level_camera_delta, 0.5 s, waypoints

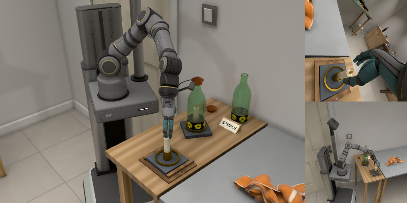R 35 629 901, -3 100 2, -18 1 -98, 49, tips 13 8 105, 20 70 106, 5 70 105. Base. Camera 774, -2 50 87, 100 4 0

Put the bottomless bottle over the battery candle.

R625451559500429499507t500496500i500504500m500504500 B500500500
